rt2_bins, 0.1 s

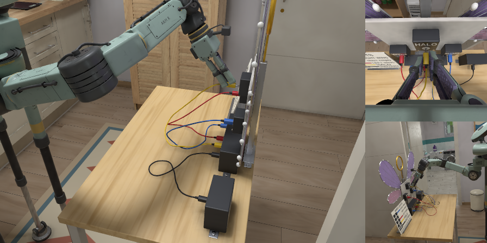R 744 362 274, 57 10 -81, 18 -98 0, 13. Base. Camera 1003 -451 675, -37 74 -55, 89 45 1

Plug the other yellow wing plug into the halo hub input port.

0 129 128 128 128 124 128 255 128 128 128
